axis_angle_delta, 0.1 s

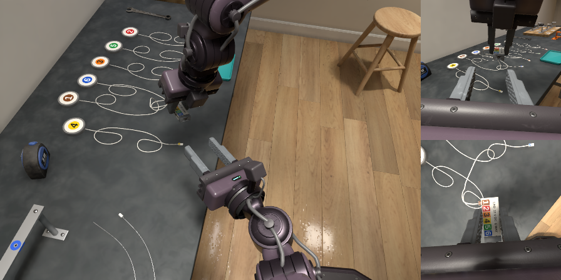R 570 -345 137, 31 -22 -92, -84 -52 -16, 24. L 510 -232 139, 61 -79 -8, -79 -59 -18, 45. Camera 485 140 649, 2 -61 -79, -100 -7 4

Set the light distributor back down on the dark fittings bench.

right position: -1.2 -3.1 -0.9; rotation: -0.19 0.25 -0.95 6.1; gripper: 0.0
left position: -2.5 3.2 0.3; rotation: -0.73 -0.56 -0.40 0.3
